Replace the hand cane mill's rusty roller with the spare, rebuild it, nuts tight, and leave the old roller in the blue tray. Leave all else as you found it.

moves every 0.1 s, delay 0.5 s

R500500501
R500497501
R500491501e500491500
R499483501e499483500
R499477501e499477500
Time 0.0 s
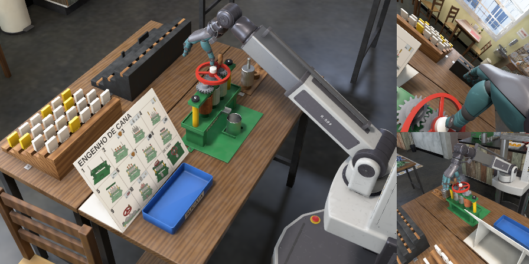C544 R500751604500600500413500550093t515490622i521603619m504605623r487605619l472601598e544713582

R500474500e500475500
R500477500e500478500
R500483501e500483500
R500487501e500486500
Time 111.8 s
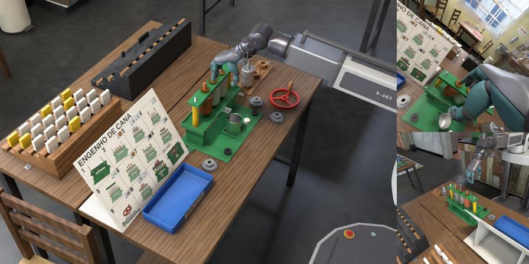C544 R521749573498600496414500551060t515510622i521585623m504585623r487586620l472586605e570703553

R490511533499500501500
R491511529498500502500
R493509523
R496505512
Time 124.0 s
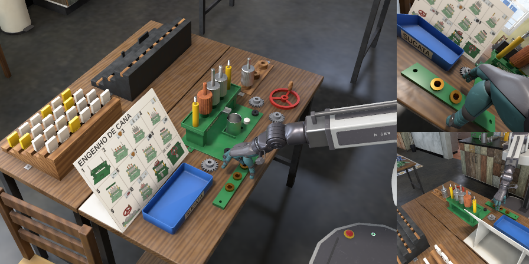C544 R535816522495599491413500549093t515491622i524603619m506605623r491533583l480536580e586758513

R491468520502500499500t500510500i500491502m500489500
R488460526503501499500t500510500i500493502m500495500
R486456529503501499500t500504500i500494502m500495500
R486456528502500498500t500504500m500496500
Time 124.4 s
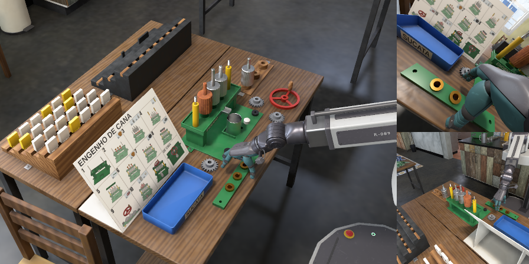C544 R534813524495599491413500549092t515494622i524600620m506601623r491532579l481533571e586756514

R486455529503500498500t500506500i500494501m500495500r500499498l501500499
R486454529503501499500t500499500i500499500m500499500r500500499l501500500
R487454529503501499500t501500500m500498500
R487456528503500499500t500499500m500501500
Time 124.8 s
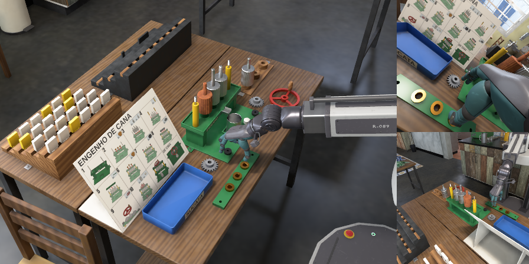C544 R528795535497600495413500550074t515503622i524591622m506593623r491532579l481533571e581743520

R486455529503500499500i500501500
R486457530503501498500m500501500
R485464531503501498500
R486474531503500499500
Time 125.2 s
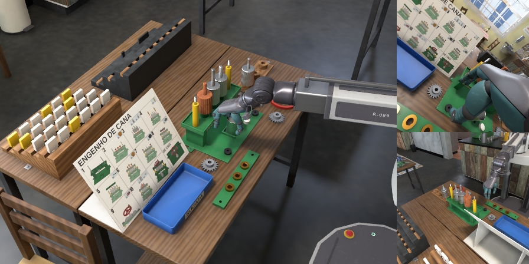C544 R523777546499600498413500550070t515505622i524589623m506590623r491532578l482533570e574726529

R488484526502500499500
R491493520502501499500
R492498518502501499500
R491503520502500499500
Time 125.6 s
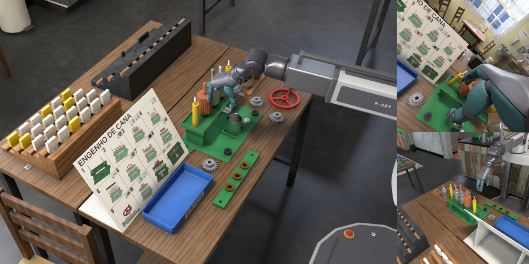C544 R517757561502600503414500551070t515505622i524590623m506590623r491532578l482532571e566711539

R487509526503500499500
R485513531503500499500
R487513528503500499500
R491510521502501499500
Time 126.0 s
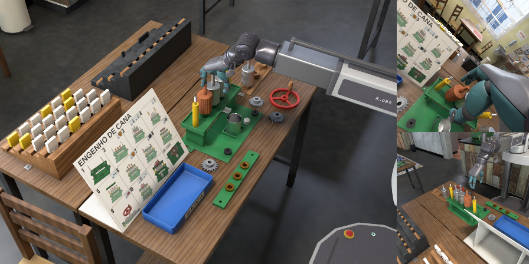C544 R512754570504600506414501551070t515505622i524590623m506590623r491532578l482532571e560707546

R495505512
hold
hold
hold
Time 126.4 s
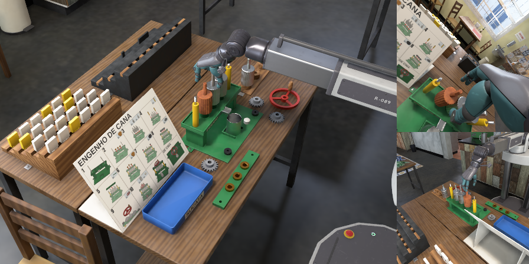C544 R507759580506599509414500551070t515505622i524590623m506590623r491532578l482532571e553711555

hold
R500509500
R500519500
R500526500
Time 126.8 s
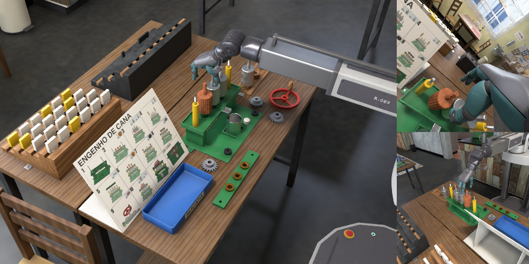C544 R506760583506599510415500552070t515505622i524590623m506590623r491532578l482532571e551712557

R500527500501500500500
R500527501
R500524501
R501519501
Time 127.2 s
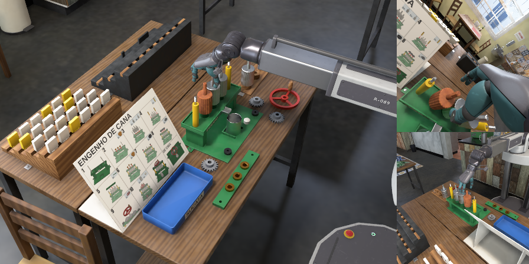C544 R506764583506599510415500552070t515505622i524590623m506590623r491532578l482532571e551715557

R501514501
R500508501
hold
hold
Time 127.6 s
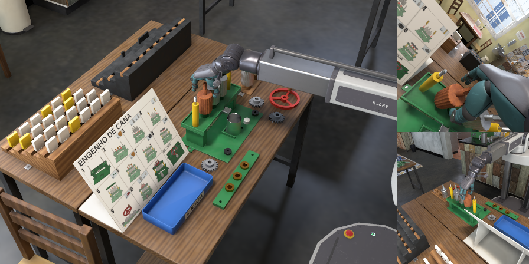C544 R506777583506599511415500552070t515505622i524590623m506590623r491532578l482532571e551726556

hold
Rt500504500i500498500m500496500
Rt500505500i500496500m500495500
Ri500495500m500495500
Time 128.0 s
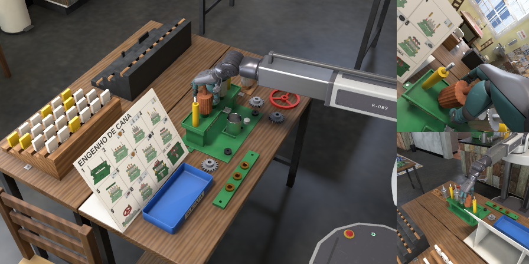C544 R506780583506599511415500552070t515505622i524590623m506590623r491532578l482532571e551729556

Ri500494500m500495500
Rt500502500i500494500m500495500
Ri500494500m500495500
Rt500502500i500494500m500495500
Rt500503500i500499500m500495500
Rt500504500m500495500
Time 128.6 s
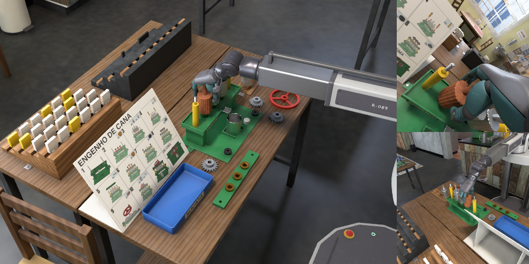C544 R506780583506599511415500552060t515510622i524584623m506585623r491532578l482532571e551729556

Rt500502500m500501500
Rt501515497i499490500m500492498r500499498l501500499
Rt502531491i498481498m500483495r500499496l501499496
Rt504543484i498474496m499475492l502499496
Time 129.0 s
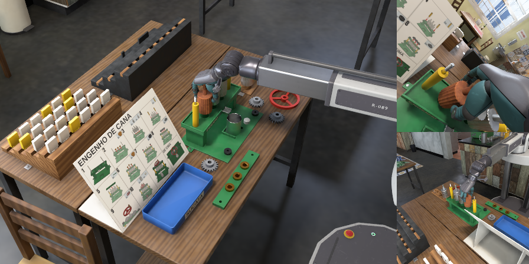C544 R506780583506599511415500552053t515512622i524580623m506580623r491532578l482532571e551729556

Rr500499496l502499496
Rt504543483i498474495m499476492r500499496l502500496
Rr500499496l501499496
Rr500499496l501499496
Rr500499496l501499496
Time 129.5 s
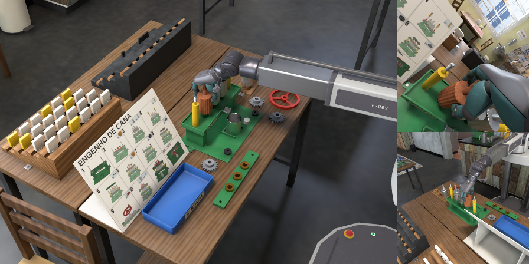C544 R506780583506599511415500552048t515516622i524579623m506578623r491531575l482532567e551729556

hold
R501495501i497475495r500499496l501500497
R501486501
R500478501r500500496
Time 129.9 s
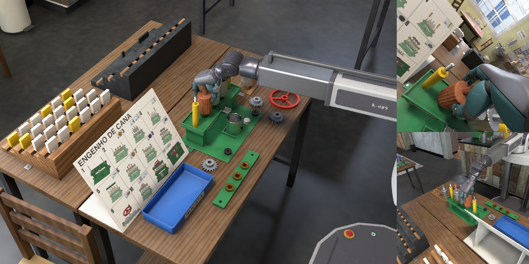C544 R506780583506599511415500552048t515516622i525579623m505578623r492530571l483530562e551729556

R500475500r500500496l500501499
R500478500
hold
R501495500
hold
